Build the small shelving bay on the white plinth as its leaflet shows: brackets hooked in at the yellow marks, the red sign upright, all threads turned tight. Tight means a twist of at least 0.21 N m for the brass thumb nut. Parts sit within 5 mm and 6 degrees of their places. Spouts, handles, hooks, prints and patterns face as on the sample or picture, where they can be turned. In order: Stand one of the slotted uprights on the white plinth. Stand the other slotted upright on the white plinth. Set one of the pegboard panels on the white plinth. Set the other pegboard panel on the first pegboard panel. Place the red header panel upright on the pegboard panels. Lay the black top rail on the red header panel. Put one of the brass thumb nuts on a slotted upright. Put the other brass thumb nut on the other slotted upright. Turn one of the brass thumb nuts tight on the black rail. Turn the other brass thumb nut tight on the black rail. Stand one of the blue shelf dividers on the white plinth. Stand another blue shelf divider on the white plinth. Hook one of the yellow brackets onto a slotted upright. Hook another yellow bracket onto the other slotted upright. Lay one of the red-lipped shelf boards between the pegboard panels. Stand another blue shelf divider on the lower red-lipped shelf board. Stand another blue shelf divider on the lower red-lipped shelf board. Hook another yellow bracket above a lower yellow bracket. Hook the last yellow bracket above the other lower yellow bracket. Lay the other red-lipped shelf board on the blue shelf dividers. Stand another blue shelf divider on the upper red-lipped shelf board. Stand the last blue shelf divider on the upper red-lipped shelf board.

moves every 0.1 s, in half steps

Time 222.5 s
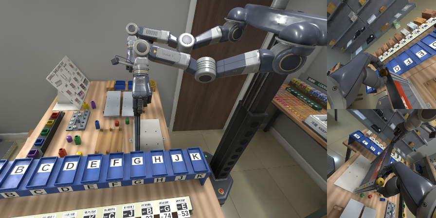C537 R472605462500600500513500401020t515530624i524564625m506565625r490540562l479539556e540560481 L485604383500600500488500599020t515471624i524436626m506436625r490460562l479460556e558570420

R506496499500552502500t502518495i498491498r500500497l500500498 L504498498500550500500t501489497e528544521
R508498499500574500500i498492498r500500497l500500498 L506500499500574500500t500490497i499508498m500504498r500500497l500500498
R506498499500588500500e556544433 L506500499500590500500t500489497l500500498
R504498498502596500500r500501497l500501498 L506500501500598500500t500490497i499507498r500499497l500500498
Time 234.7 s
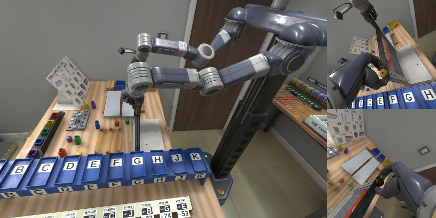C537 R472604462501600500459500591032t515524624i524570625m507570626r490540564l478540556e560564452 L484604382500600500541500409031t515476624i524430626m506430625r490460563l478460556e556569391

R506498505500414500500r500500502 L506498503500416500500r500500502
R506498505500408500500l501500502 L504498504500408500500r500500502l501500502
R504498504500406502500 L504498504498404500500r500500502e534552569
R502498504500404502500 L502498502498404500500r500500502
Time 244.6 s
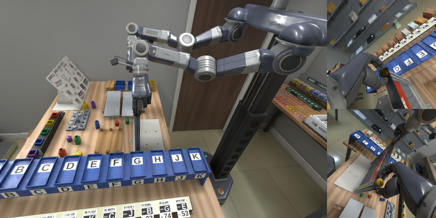C537 R472604462500600500516501401025t515526624i524567625m506566625r490541566l479539560e540560480 L485604383500600500484500599025t516474624i524433625m506434625r490460566l479461560e558568421

Rt500504500i500496500m500497500 Lt499496500i500504500m501503500
Rt500501500i500499500m500501500 Lt499500500i499500500m500501500
Rt501514496i499494498m500495498r500500498l500501498 Lt501487496i499506498m499506497r500500499l500500498
Rt503525491i498489496m500489495r500500497l501500497 Lt503475492i498511497m499511495r500500497l501500497
Rt503527490i498487496m499488495 Lt503473490i498513496m499513494
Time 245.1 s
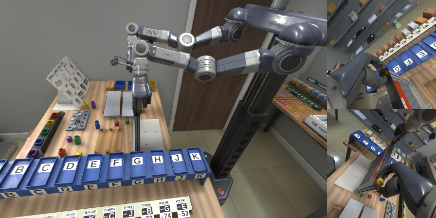C537 R472604462500600500516501401020t515530624i523564625m506564625r490541564l479539558e540560480 L485604383500600500484500599019t515470624i524435625m506436625r490460564l479461558e558568421

Rt503525491i498486496m499488495r500500497l501501497 Li498513496m500513495r500500497l501499497
Rt503523492i498487496r500500497l501501497 Lt502476491r500500497
R506498501500516500500m500489496 L504498500500516502500t502481494i498511497m500510496l500500498
R506498501500540500500t502521493i499489496m500490496r500500497l500500498 L504498500500540502500t501483494i498510497r500500497l500500498
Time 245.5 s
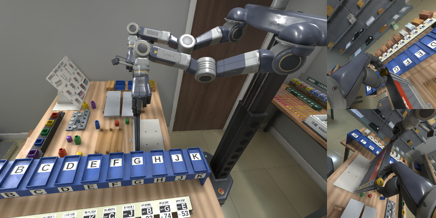C537 R472604462500600500507500400019t515529624i523564625m506563624r490541561l479540555e541561479 L485604383500600500493500600019t516470624i524435625m506437625r490460561l479460555e559570421

R506498499500566500500t502519494i499490497m500492497l500500498e539540441 L504500500502566500500t501485496i499509498m500508497l500500498
R504498498500584500500t502517495i499491497r500501497l500500498 L504500498500584500500t500486496i499508498r500499497l500499498
R504500498500594500500t502516496i498492498m500493498r500501497l500501498 L504500498500594500500t500487496m500507498l500499498
R504500498502600500500t503515496i498493498e566540434 L504500498500600500500t500485496r500499498l500499498e532546501
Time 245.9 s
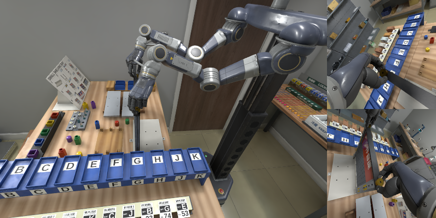C537 R473604462500600500446500416020t514529624i524564625m506564625r490541557l479541552e552571465 L485604383500600501554499584020t516471624i524436625m506437625r490459558l479459552e568583425

R502500498502602500500t503515496r500501498l500501499 L504500498500602500500
R502500498500602500500t503514496i499493498m500493498l500501499 L502500498498602500500
R502500500500602500500m500494498r500501499e560516455 L502500498498602500500t500486496i499507498r499499499l500499499
R502500500502602500500t502513496 L502500500500602500500t500487496i499506498m500506498
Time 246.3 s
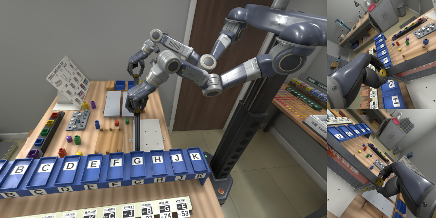C537 R473604462501600499403500477020t514529624i524564625m506564625r490542556l478542551e567577453 L485604383500600500597500524020t516471624i524436625m506437625r490459557l478458551e571589421

R500500498502600500500 L502500500500602500500r499499499
R500500498502598500500 L502500500500600500500r500498499
R500500500502598500500t503514496 L502500502502600500500
R500500500502600500500 L502498502502600500500t499485496i499507498m500507497e456448434
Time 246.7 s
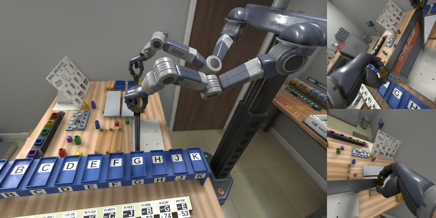C537 R473604462500600500413500549020t514529624i524564625m506564625r490542556l478542551e572577449 L485604383500600500587500451020t516471624i524435625m506437625r490457556l478458551e564585409

R500500502502600500500t503515496i499492498m500493497 L502498502500600500500i499508498
R502500502500596500500 L502498502500598500500t500484495
R502498502500590500500 L504498500500590498500
R502498502500576500500 L504498500500576500500
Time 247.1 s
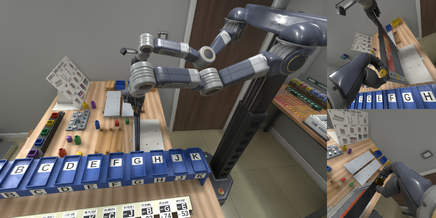C537 R472604461500600500464500593020t515529624i524564625m506564625r490542556l478542551e561567451 L484604382500600500535500406020t516471624i524435625m506437625r490457556l478458551e556571393

R504498504500558500500 L506498503500558500500t500485496
R504498504500532500500 L508498503500532500500
hold
R506498503498502500500 L506498503
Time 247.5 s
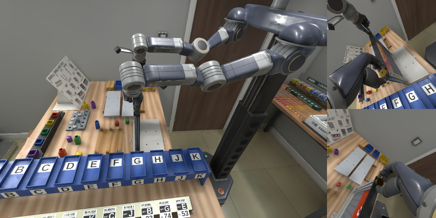C537 R472604462500600501484499599020t515529624i524564625m506564625r490542556l478542551e553559457 L485604382500600500515500401020t515471624i524435625m506437625r490457556l478458551e554561386

R506498503 Lt499486496i499507498
hold
hold
hold
L508498505
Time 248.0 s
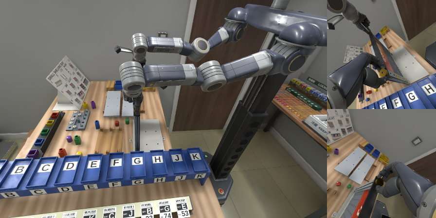C537 R472604462500600500484500599020t515529624i524564625m506564625r490542556l478542551e553559457 L484604382500600500516500401020t515471624i524435625m506437625r490457556l478458551e554561386

R506498505 L508496505t500487496m500506497
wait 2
Lt500486496m500507498
Lt500485496
Rt501507498i499496499m500497499 Lt500492498i499504499m500504499
Rt500499500i500499500m500499500 Lt500501500i500501500m500500499
Rt500498500i500502500m500501500 Lt500502500i500498500m500498500
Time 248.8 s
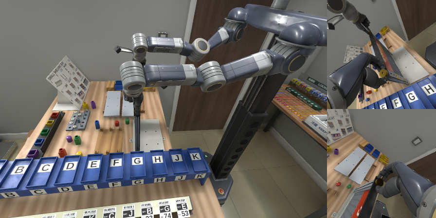C537 R472604462500600500484500599022t515527624i524564626m506564625r490542556l478542551e553559456 L485604383500600500516500401022t515473624i524435625m506436625r490457556l478458551e554562386

Rt500498500i500503500m500503500 Lt500502500i500497500m500497500
Rt500497500i500504500m500504500 Lt500503500i500496500m500496500
Rt500495500i500506500m500506500r500499502l500499501 Lt500505500i500495500m500494500r500501502l500501501
Rt500496500r500497503l501497503 Lr500504504l501503503
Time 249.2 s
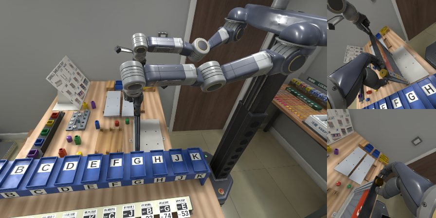C537 R473604462500600500484500599031t514523624i524570626m506569625r490542557l478541551e553559456 L485604383500600500516500401031t515476624i524430625m506430625r490457557l478459551e554562386

Rr500498506l501498505 Lr500501505l500501504
Rr500499504 Lr500501503l500501503
Rm500501500r500500503l500500502 Lm501499500r500499505l501501506
R504498504500486500500r500500502l500500503 L506498505500486500500
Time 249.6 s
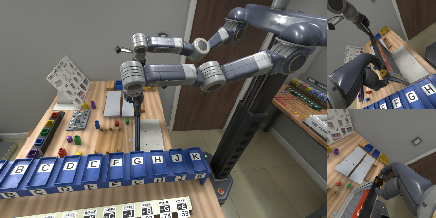C537 R472604462500600500483500599035t514522624i524572626m506572625r490540562l479539556e553559456 L485604382500600500517500401035t515478624i524429625m506428625r490459562l479461557e554562386

R504498502500462500500r500500502e537530473 L506498505500462500500
R506500503500440500500r500500502l500500503 L506498505500438500500r500500502
R506498503500422500500r500500502 L506498503500422500500e524568564
R506498505500410502500r500500502 L506498503500412500500r500501501
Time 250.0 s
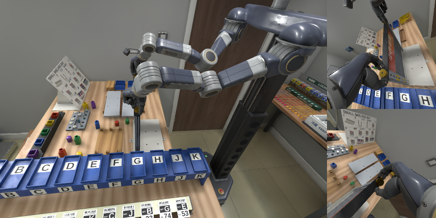C537 R473604461501600500438501579035t514522624i524572626m506572625r490540564l478539559e565569450 L485604383500600501562500421035t515478624i524429625m507428625r490459565l479461559e558575397

R504498504500404502500 L502498502498404500500r500501501
R502498504500402500500 L500498502498402500500
R502498504502402500500e510512501 L502498502500404500500e537536563
R502500504502404500500 L502498502500404500500
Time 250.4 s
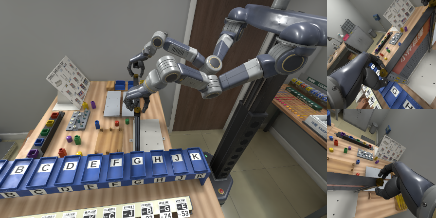C537 R473604462500600500402500517035t514522624i524572626m506572625r490540565l478539559e572576448 L485604383500600501598500483035t515478624i524429625m507428625r490460566l479461559e566587412

R502500504500402500500 L502498502500402500500
R502500504500400500500 L502498502498402500500
R502498502500400500500e443484537 L500498504498400500500
R502498500500400500500 L500498504500400500500
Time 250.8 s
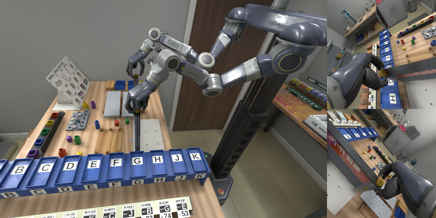C537 R473604462500600501415501447035t514522624i524572626m506572625r490540565l478539559e564575454 L485604383500600501584500554035t515478624i524429625m507428625r490460566l479461559e572589422

R502498500498398500500 L500498502500400500500
R504498500498398498500e424460564 L502498500500400498500
R504500500500398498500 L502498502498400498500
R504498500500404500500 L502498500498404500500
